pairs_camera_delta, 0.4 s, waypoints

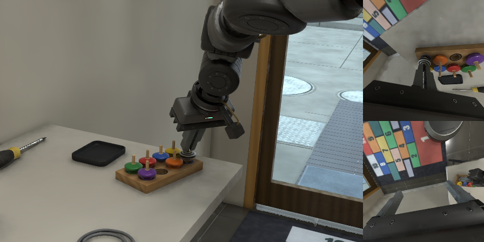R 241 -241 1102, -4 94 33, -40 28 -87, 110. L 15 47 1019, -26 66 70, -90 10 -43, 5. Camera 432, 5 -94 -32

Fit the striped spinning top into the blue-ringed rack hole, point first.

R: position x=+0 y=+0 z=+0 rotation rx=+0.0 ry=+0.0 rz=+0.0 | L: position x=+0 y=+6 z=+2 rotation rx=+0.2 ry=-0.1 rz=+0.2 grip=+21
